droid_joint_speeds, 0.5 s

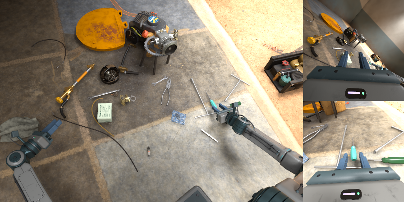R joints -20 55 84 0 -12 -118, 502 -675 35, 83 -25 -50, -29 -96 0, 36. L joints 47 3 41 88 -70 130, 822 90 210, 38 -92 -9, -69 -35 64, 33. Torso joints 25. Camera 228 87 1167, 39 -36 -85, -61 -79 6

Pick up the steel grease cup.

[0.10, -0.08, -0.11, 0.26, 0.04, -0.36, 0.67, 0.00, 0.00, 0.00, 0.00, 0.00, 0.00, 0.70, 0.000]
